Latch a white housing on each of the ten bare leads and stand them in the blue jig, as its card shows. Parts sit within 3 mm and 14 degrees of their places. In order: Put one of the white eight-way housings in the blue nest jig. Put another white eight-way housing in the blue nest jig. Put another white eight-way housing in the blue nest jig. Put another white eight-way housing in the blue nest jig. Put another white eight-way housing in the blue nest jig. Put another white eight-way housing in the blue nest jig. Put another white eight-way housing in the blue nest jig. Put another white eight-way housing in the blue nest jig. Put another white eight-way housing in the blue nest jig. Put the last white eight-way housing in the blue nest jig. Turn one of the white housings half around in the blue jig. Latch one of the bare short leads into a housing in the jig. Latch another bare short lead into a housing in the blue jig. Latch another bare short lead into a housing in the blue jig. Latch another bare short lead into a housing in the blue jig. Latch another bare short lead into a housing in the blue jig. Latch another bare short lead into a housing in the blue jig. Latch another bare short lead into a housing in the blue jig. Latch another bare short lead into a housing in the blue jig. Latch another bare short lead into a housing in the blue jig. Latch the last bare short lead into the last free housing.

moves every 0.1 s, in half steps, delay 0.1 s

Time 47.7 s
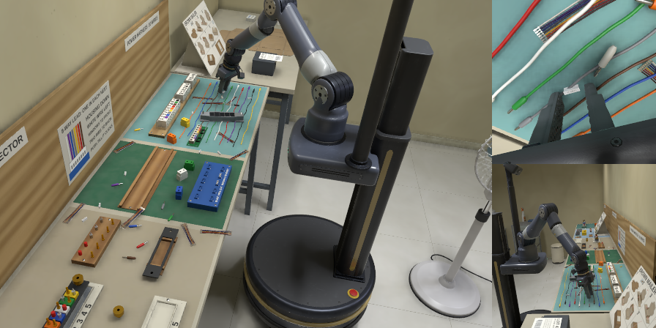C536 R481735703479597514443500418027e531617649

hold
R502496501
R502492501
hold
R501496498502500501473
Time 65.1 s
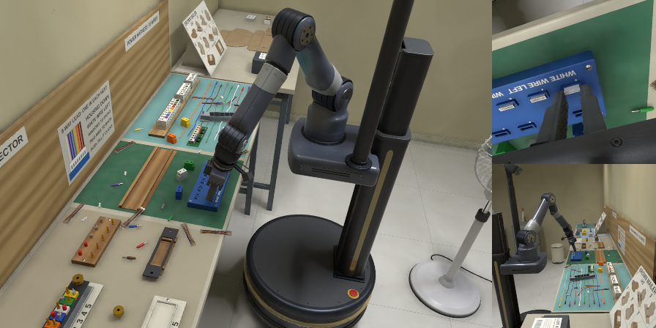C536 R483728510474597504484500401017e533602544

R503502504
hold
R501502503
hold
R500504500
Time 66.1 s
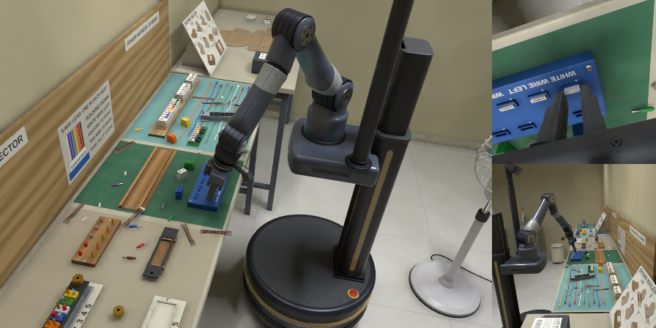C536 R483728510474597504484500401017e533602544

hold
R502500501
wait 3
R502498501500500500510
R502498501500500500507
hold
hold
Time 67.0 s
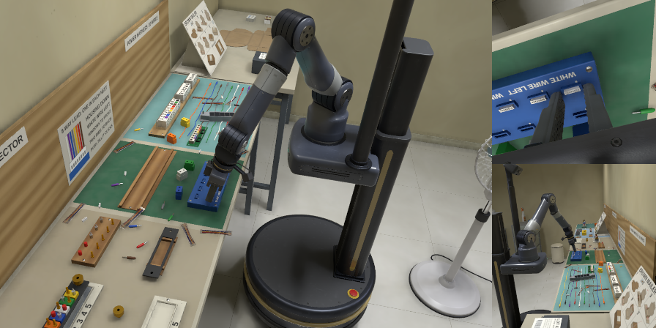C536 R483728510475597504484500401027e533602543

R501494503
R495476506499500502500
R484454510498502504500
R463438519498504504500
R440436530498504504500
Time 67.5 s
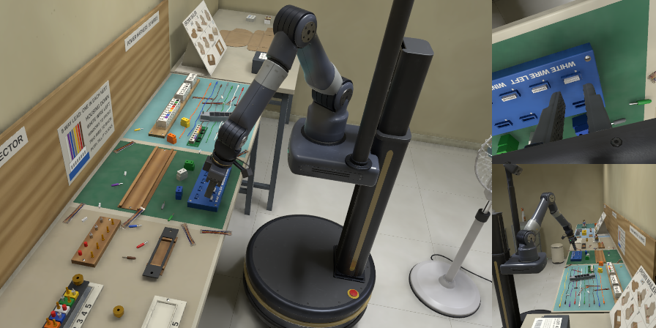C536 R481722512473596504484499401024e535598548

R415450537501504503500
R398466544502504501504
R391482550
R393494551503500499504
R390498551503498499500
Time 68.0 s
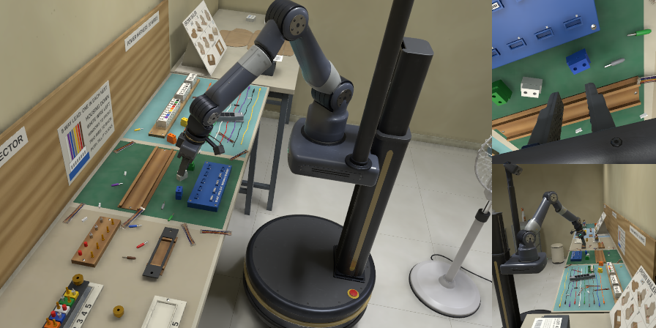C536 R455712522473596505481499402029e524602556

R391500550501496498500
R391504550
R395512547500496500500
R406522544
R423530537
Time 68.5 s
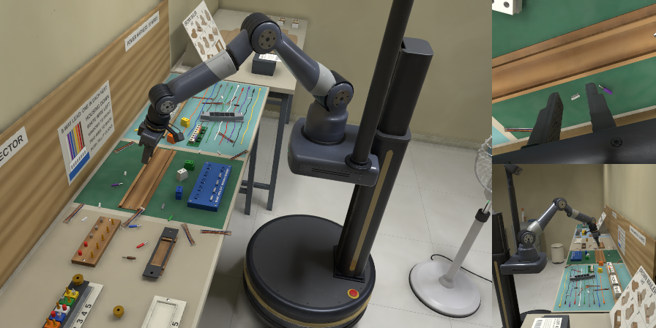C536 R425714535474597505484501401029e507618561

R446530526
R466524518500500500500
R485512508
hold
hold
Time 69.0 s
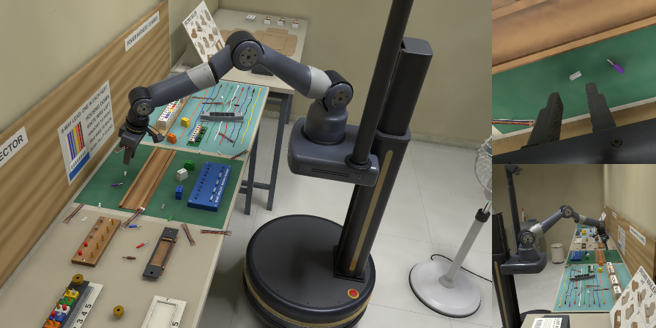C536 R414721540475597505484501401029e501627563

R502498501
hold
R495502502500494500500
R483512502500482500500
R479528502499472502500
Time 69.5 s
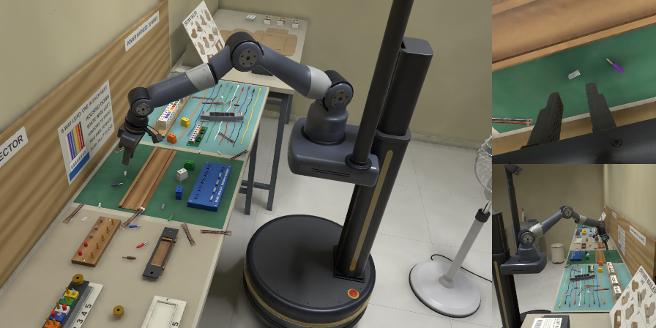C536 R412722540475597503490501400029e500629563

R479542501499466502500
R488546498500472500500
R496544500498486499500
R501534503
R501524503499500502500
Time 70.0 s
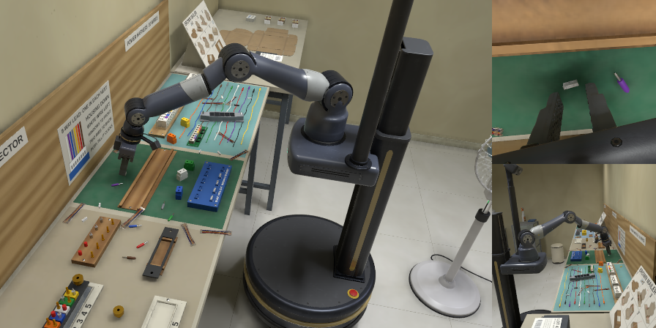C536 R408734540475597497509500400029e496638564

R502512501
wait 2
R502496501
R502492501
R501490503
R501494503500500500471
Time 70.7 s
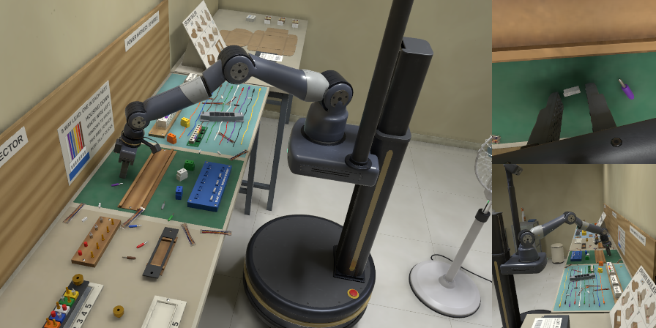C536 R408735540474597497509500400029e496638564

hold
hold
hold
R502494501
R504474502
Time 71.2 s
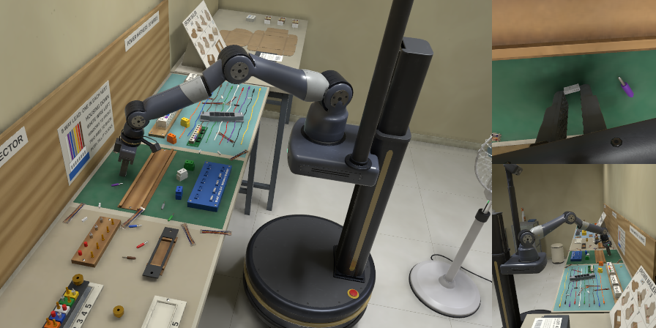C536 R408734540474597497509500400017e496639564

R509450500
R526430498499504502500
R547424495500508504500
R581438492501512503500
R605462489500516500500
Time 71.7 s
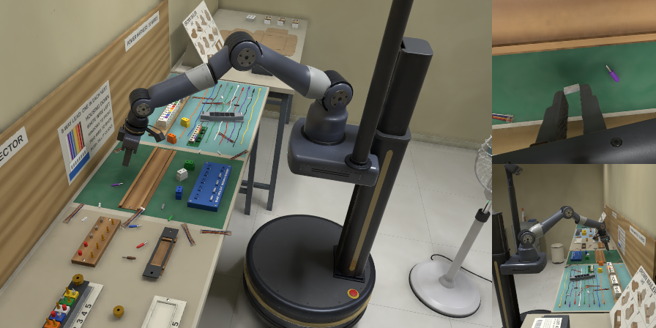C536 R416719539472596498505500400017e505620564

R615482487501518498500
R617492486501518498500
R620498485501516498500
R619500487500514500500
R619504487497512501500
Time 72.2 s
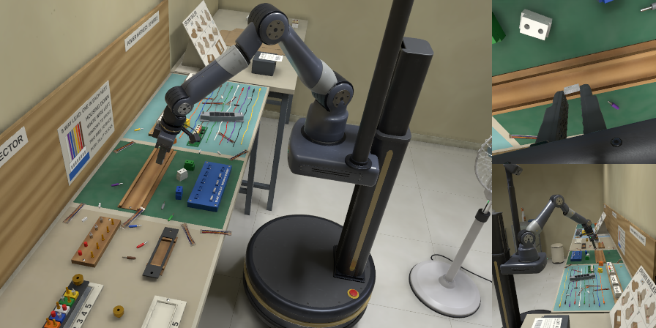C536 R447716535472596504489501401017e522601561

R615508487498508499500
R600520489499504497500
R579530491498500495500
R549538496
R521536498
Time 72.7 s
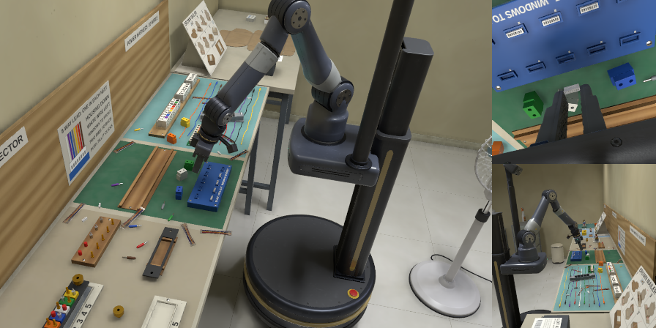C536 R473721532474596504485500401017e531596558

R506522501
hold
hold
hold
hold
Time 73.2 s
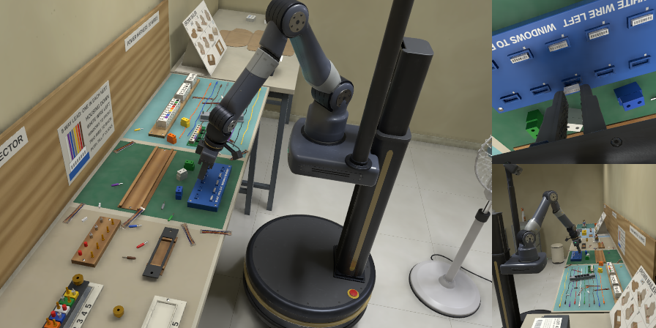C536 R475725532474597504485500401017e529597557

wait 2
R500504500
R500508500500502500500
R500510500
R502508501
R502506501
R501508503
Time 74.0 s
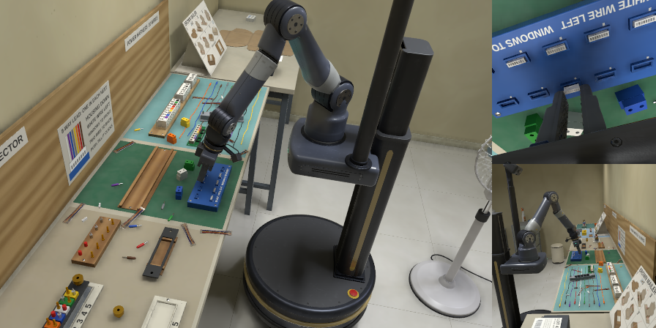C536 R474727532474597504484500401017e528599555

hold
hold
R502500501
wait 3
R502500501500500500510
R502498501500500500507
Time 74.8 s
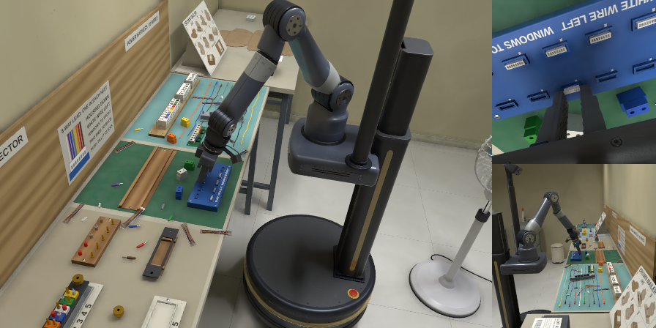C536 R474728532474597504484500401017e527600555

hold
hold
R503496504
R504476513500502500500
R507454526499504502500
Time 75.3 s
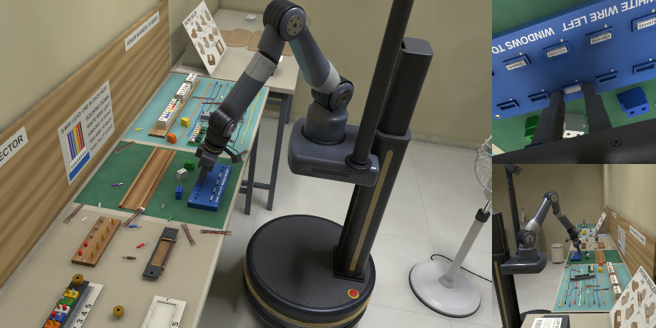C536 R475726533474597504483500401024e529598556

R514438552498510504500
R521432576497514505500
R525432596497520505500
R527440604498524504500
R529456614500528500500
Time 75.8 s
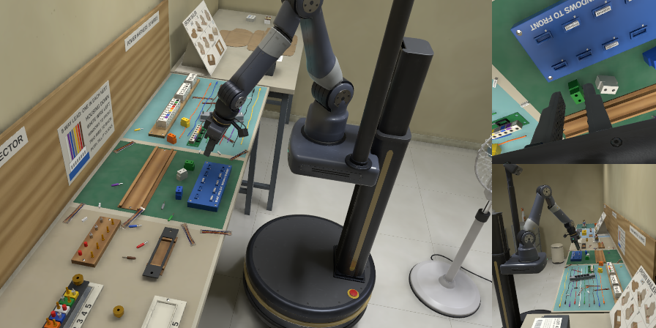C536 R480709554471596506469497405024e543585572

R533472620501530498500
R532486622502534496500
R531496624503536495503
R532500627503538495500
R532500625502540496500
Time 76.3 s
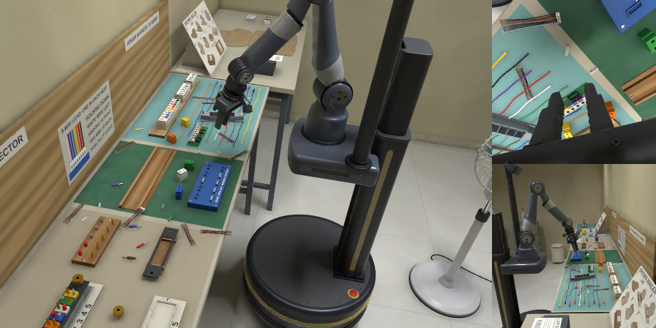C536 R488705587478596515440499420027e551580585

R532500625502542496500
R531500624502542496500
R531500624501542498500
R531500624500544500500
R531500624502544501500
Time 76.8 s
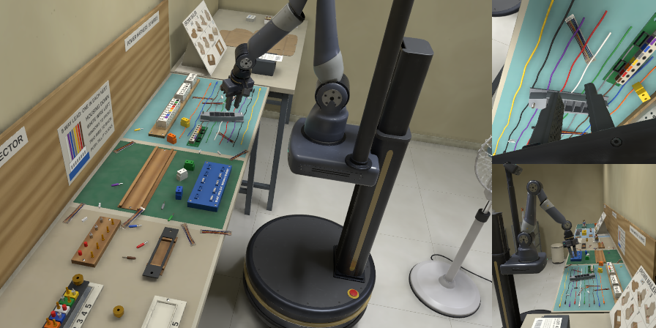C536 R496705620487597521414499449027e552580596

R531500624504542502500
R532500625504542502500
R532500627504540502500
R532506627502538501500
R530514626502536501500
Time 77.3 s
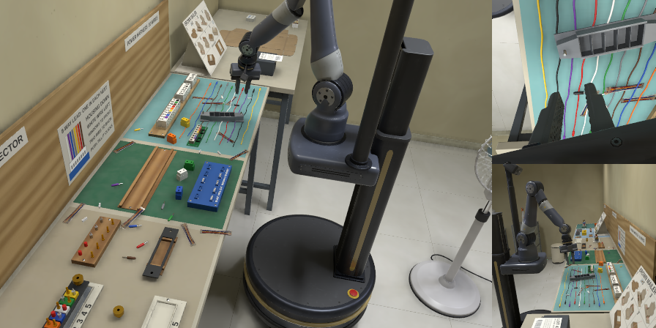C536 R504706654494596526401498485027e551582609

R529528623503534499500
R529540618501530498500
R526546603499526497500
R522548588499520497500
R516542569501514498500
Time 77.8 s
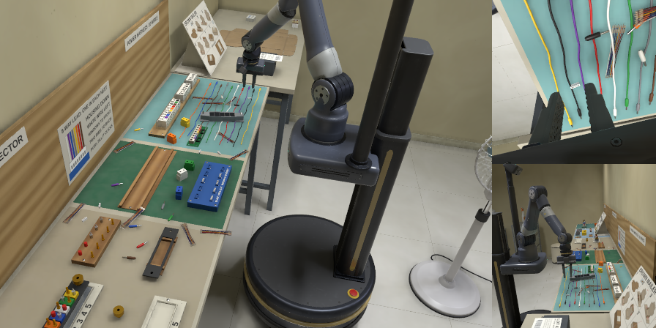C536 R511716683503597526401500511027e545592629

R511530548500510500500
R506514523500506500500
hold
R500500500
hold
hold
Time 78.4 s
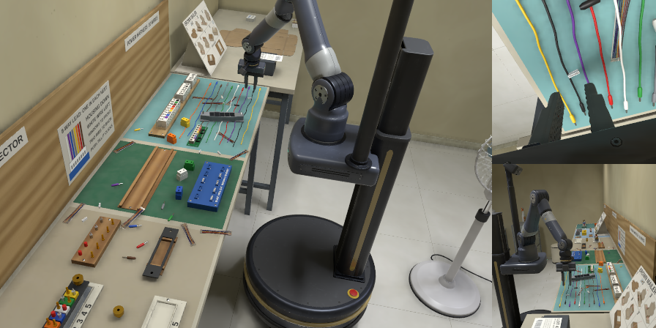C536 R512720690504597525401500516027e543596634

hold
R501500498
hold
R501500498
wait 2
R502510510500490500500
R502522519500482500500
R502538519500476500500
R500548513500474500500
